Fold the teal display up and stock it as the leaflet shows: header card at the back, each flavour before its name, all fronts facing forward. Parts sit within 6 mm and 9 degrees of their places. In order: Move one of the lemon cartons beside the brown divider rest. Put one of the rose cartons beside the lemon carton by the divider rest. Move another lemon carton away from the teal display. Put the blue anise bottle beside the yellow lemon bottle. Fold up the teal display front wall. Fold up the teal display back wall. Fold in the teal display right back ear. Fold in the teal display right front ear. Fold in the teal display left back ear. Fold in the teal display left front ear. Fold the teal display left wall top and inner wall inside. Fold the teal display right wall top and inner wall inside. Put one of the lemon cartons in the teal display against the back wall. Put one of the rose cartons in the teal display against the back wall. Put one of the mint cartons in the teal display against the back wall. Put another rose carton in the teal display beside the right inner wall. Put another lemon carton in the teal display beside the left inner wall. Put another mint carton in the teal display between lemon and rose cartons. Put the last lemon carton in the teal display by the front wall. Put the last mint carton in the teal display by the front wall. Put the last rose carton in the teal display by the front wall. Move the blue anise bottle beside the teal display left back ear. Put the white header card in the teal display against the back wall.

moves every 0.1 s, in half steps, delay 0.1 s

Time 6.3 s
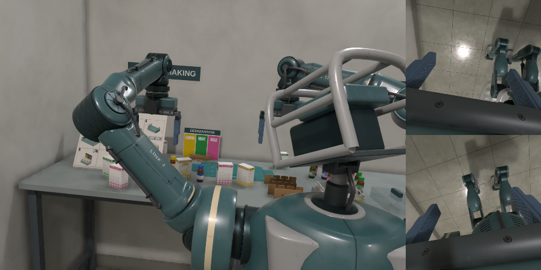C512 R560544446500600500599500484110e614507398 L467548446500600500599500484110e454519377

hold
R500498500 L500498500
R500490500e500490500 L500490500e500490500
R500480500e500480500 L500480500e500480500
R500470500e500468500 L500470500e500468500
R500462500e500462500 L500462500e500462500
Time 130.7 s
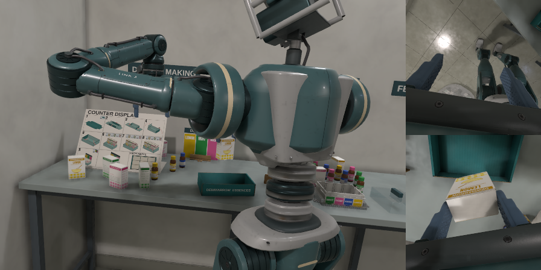C512 R526567543501600500407501462066e602496538 L461533469499600500591501541090e425503407

R435524481500538503500
R467518490502522501500
R490508497500508500500
hold
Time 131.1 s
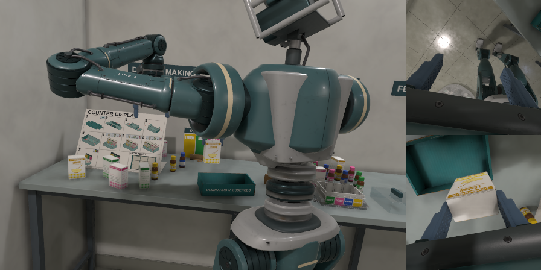C512 R515570540500600500401500485066e588498536 L460533469499600500591501541090e425503407

hold
hold
hold
R495516493
R489534488500502500500
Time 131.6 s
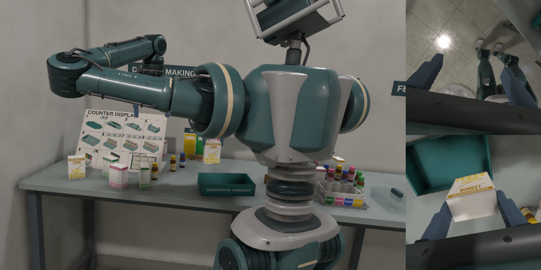C512 R515571540500600500401500485066e588498536 L460533469499600500591501541090e425503407

R493550489
R503554497
R506558500
R502560501e487526500
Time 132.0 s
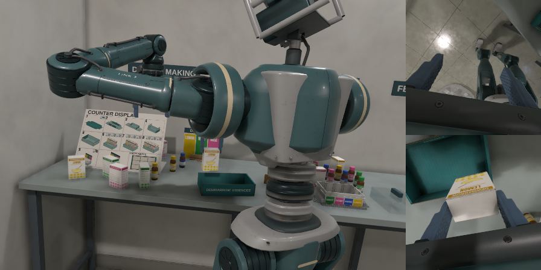C512 R514580538500600500401500486066e586503536 L460533469499600500591501541090e425503407

R497560500
R494558498
R496548499
R498536499
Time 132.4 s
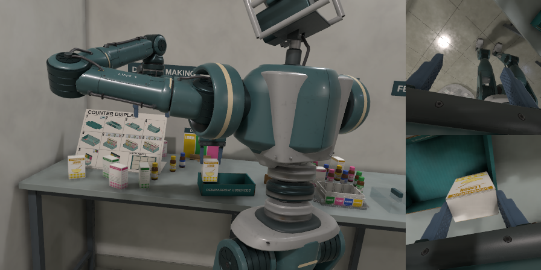C512 R513593538500600500401500486066e583509536 L460533469499600500591501541090e425503407

R500520500
R500508500500500500512
R500500500
R500498500
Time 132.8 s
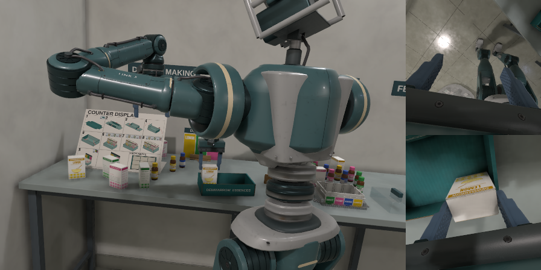C512 R513598538500600500401500486072e582512536 L460533469499600500591501541090e425503407

hold
hold
hold
R502462501 L482522521500510500507
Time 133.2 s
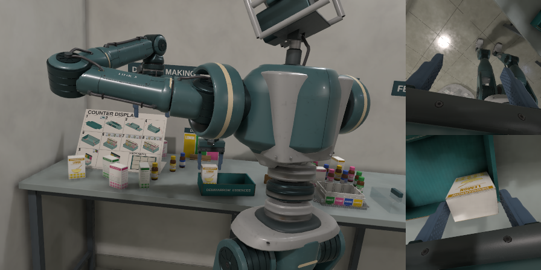C512 R513597538500600500401500486078e582512536 L460533469499600500591501541090e425503407

R504426501500494500512 L464544545500524500500
R520410498500474500500 L450562565500534500500
R539420494500450500500 L442570574500538500500
R551438496500438500500 L438576579502540501500e497512537
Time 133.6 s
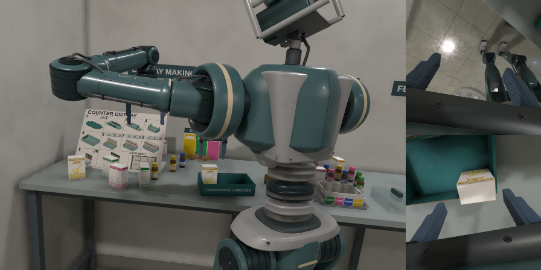C512 R516583538500600500404500474090e586505537 L453542479500600500597500524097e425505411

R554456496500434500500 L438576579502540501500
R555464494500432500500 L437576580503540500500
R555466494498430499500 L437578580503542500500
R554466496500430500500 L437578580502542501500
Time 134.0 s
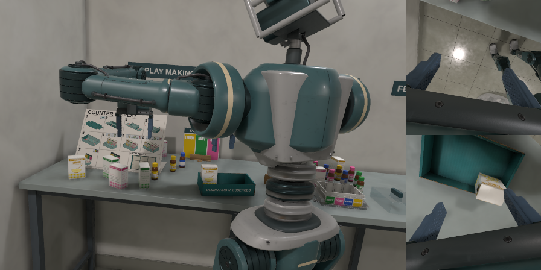C512 R528573536500600500427500432090e599499538 L440558496500600500600500496097e425508421

R555466494500432500500 L438578581502542501500
R555466494500432500500 L438576581503540503500
R555466494500432500500 L438574579503540503500e522522579
R554468496500432500500e556486490 L444568571502536501500
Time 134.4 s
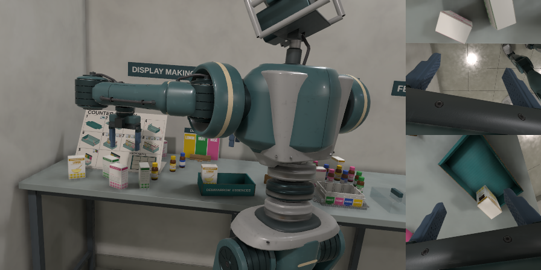C512 R539566535499600500469500405090e612496538 L427574512500600500594500467097e427514435

R554466496498432499500 L455552559502530501500
R555464494498432499500 L474530533503518503500
R556466493500432500500 L490512512
R555466494500430500500
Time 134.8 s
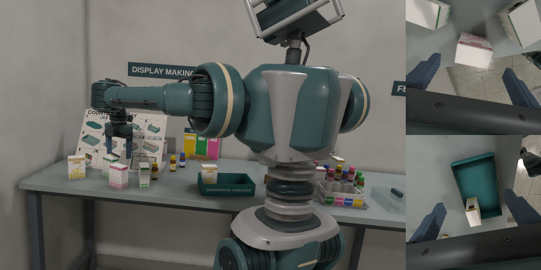C512 R551559534500600500518500402090e624494535 L419583522500600500587500450097e432518448

R555466494501430498500
R554466496501432498500
R552466495500432500500e555498476
R555466494500432500500e552498473
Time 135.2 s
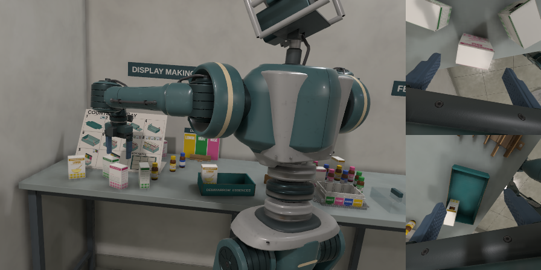C512 R562552533500600500563501423090e636494531 L419583522499600500587501450097e432518448

R555466494500432500500e553502472
R555466494500430500500
R555466494500430500500
R554466496501432498500
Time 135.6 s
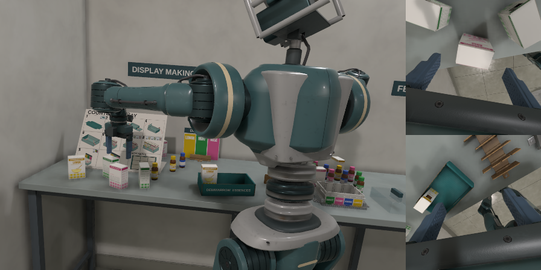C512 R574544532499600500593501463090e648495525 L419583522499600500587501450097e432518448

R554466496500432497500
R555466494498432499500
R554468496500432500500
R549470495500438500500
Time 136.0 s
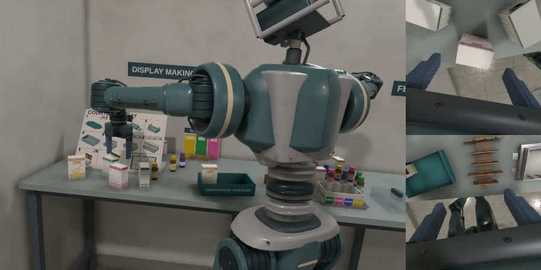C512 R585537531499600500599501511090e657498519 L419583522499600500587501450097e432518448

R541474495501446498500
R524486497501468498500
R508496499
hold
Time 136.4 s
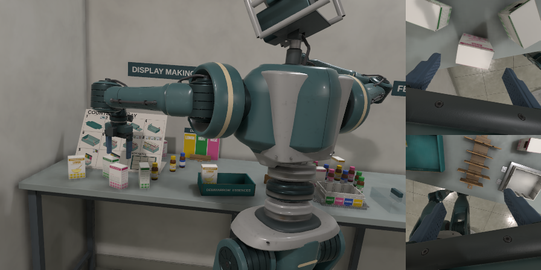C512 R592533530500600501591500541090e663500514 L419583522499600500587501450097e432518448

R499500502498500499500
hold
hold
Re499510502 L500528497498500499494
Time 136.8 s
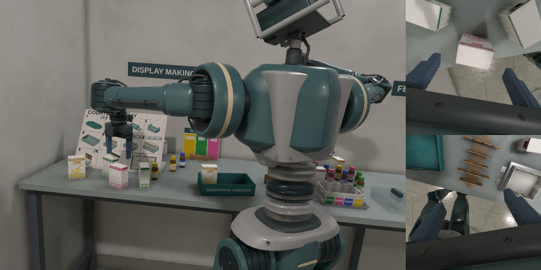C512 R592533530500600500591500542090e662500514 L419583522499600500587501450097e432518448

L501556496498500499490
L501570496
L498558499500498500478
L500538497
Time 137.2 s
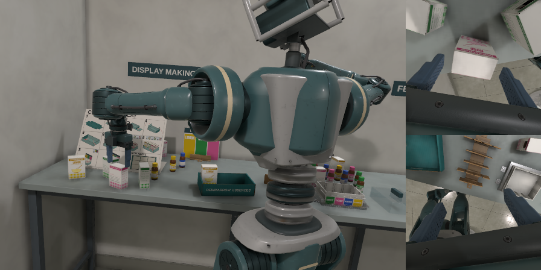C512 R592533530500600500591500542090e662501514 L419594522500600500587500450083e433523449

L500514500
L502502501
hold
hold
L500466500
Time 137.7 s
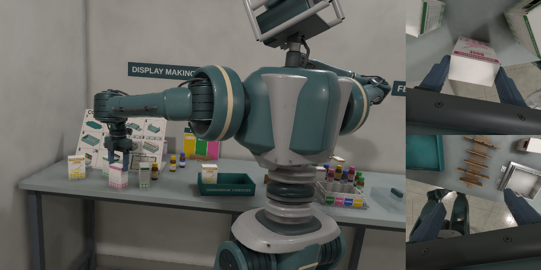C512 R592533530500600500591500542090e662501514 L419597522500600500587500451066e434525450

L500428500
L499394502e489450491
L503382500501504498500e491446489
L520386504501518498500e494450492
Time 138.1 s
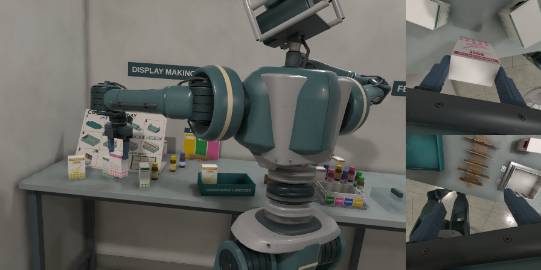C512 R592533530500600500591500542090e662501514 L419581522500600500587500451066e432520448

L541404504500534500500e498460496
L563440506500550500500e500476503
L574472508500560500500e503488505
L580494508500566500500
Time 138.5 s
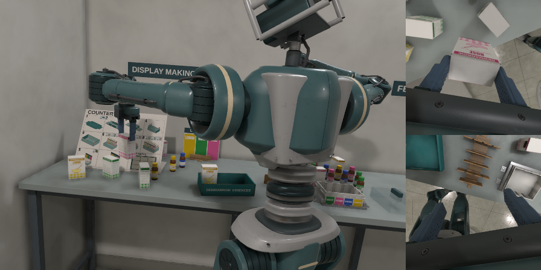C512 R592533530500600500591500542090e662501514 L429564522500600500570500429066e431511447

L580502505500566500500
R500498500 L580500508501566498500
L580502508501564498500
L580502508500566500500
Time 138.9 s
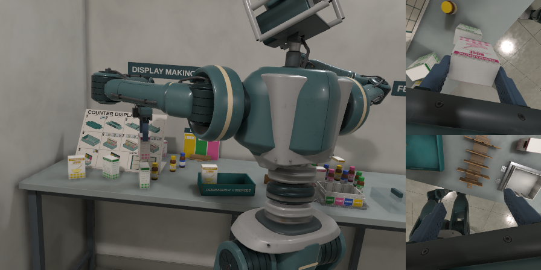C512 R592533530500600500591500542090e662501514 L446564524500600500529500404066e432511449

L581502506500566500500e513498525
L581502506500564497500e515496526
L579502507501564498500e516496527
L579504507500566500500e521502534
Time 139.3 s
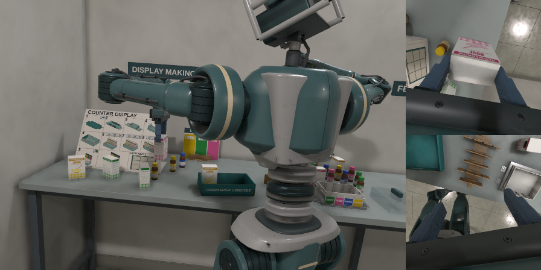C512 R592533530500600500591500542090e662501514 L463565525500600500482500402066e435511454

L580502508500566500500e524502536
L580502508501564498500e524500534
L579502507501564498500
L580502505501564498500
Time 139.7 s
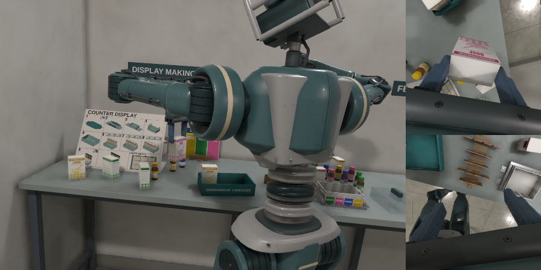C512 R592533530500600500591500542090e662501514 L478565527500600500443500418066e440511461

L581500506501564498500
L580502508501566498500
L577502508501564498500
L570502507501558498500e537496534
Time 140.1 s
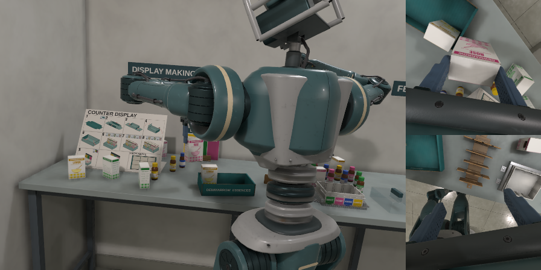C512 R592533530500600500591500542090e662501514 L497566528500600500409500459066e447512469

L559500505500548500500
L536500502500530500500
L513500500
hold
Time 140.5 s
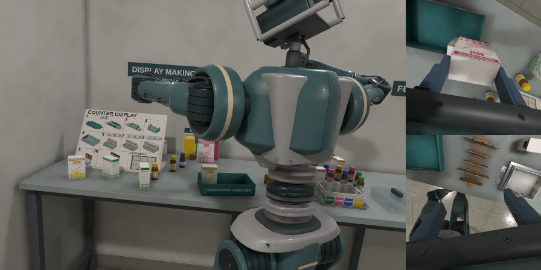C512 R592533530500600500591500542090e662501514 L507566529500600499401500486066e454512475

hold
hold
B500497500
B499491500
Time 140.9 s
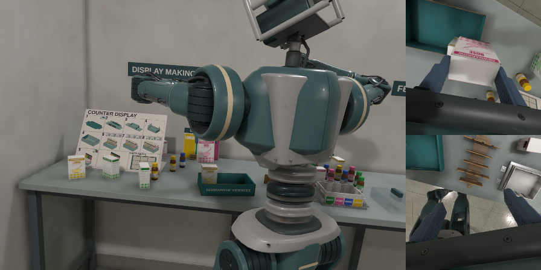C512 R592533530500600500591500542090e662501514 L507566529501600499401500487066e454512475

B498484500
B498478501
B498473501
B497469501
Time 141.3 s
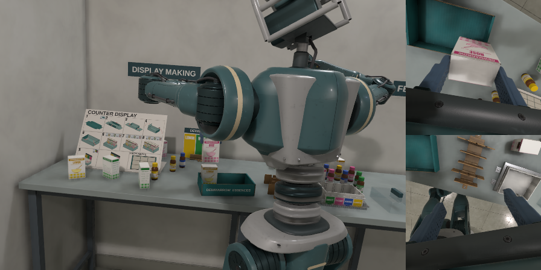C512 R599533532500600500591500542090e668501516 L513566531501600499401501487066e459512477

B496466501
B496465501
B497464501
B497465500
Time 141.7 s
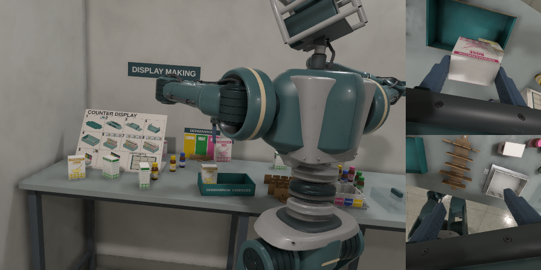C512 R612533537500600500591500542090e681501521 L527566536501600499401500486066e472512481

B497467501
B497470501
B497474501
B498480500
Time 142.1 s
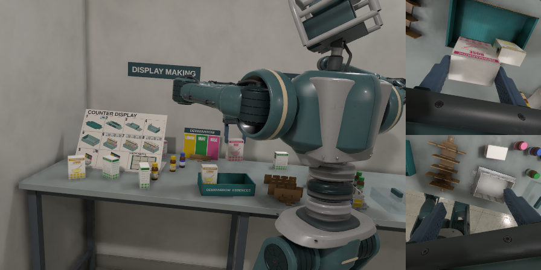C512 R625533542500600500591500542090e694501526 L540566540500600499401500486066e485512486

B499486500
B499492500
hold
hold
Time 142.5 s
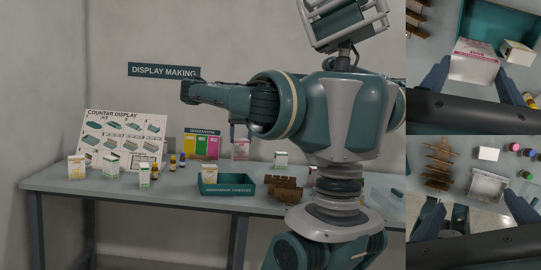C512 R630533543500600500591500542090e700501528 L545566542500600499401500486066e492512488

hold
hold
hold
hold
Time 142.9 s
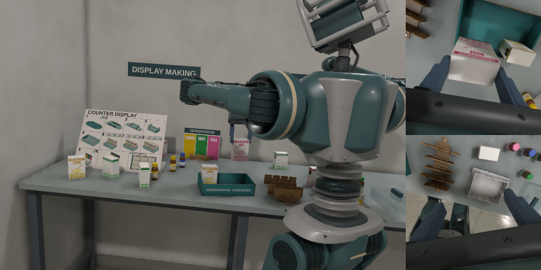C512 R630533543500600500591500542090e700501528 L544566542501600499401500486066e492512488

hold
L509514505
L519530508500500503500
L516544506
L506548502
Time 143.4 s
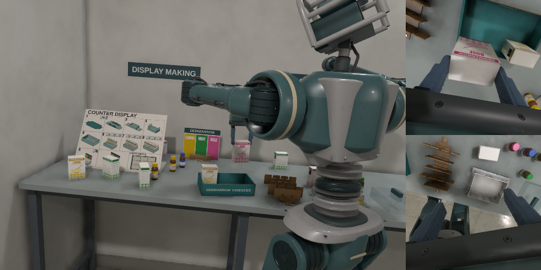C512 R630533543500600500591500542090e700501528 L546569543500600499401500486066e493513489

L496552499
L494556498
L497558500
L500558500
